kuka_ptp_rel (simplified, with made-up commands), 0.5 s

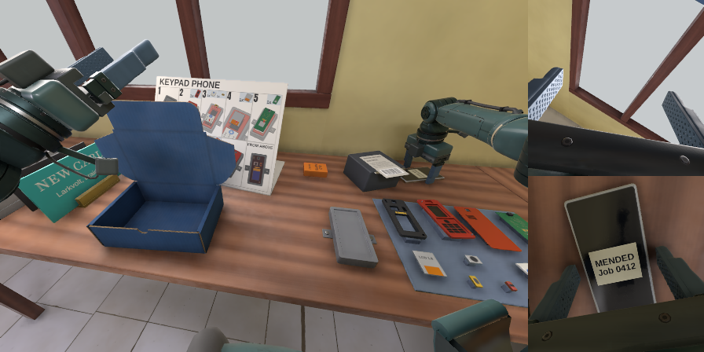R joints 106 58 -122 40 97 -83 76, 489 -652 17, -3 -20 -98, -99 11 1, 84. L joints 77 60 -59 132 -9 -28 -79, 464 95 355, 67 -62 41, 70 71 -7, 110. Torso joints 245. Base. Head -14 35. Camera 114 -22 370, 79 -20 -58, -25 -97 0

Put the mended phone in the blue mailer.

R: PTP_REL {A1 -0.38, A2 0.11, A3 0.18, A4 0.14, A5 -0.01, A6 0.40, A7 0.14}
L: PTP_REL {A1 0.05, A2 -0.05, A3 -0.04, A4 -0.05, A5 0.04, A6 0.00, A7 -0.04}
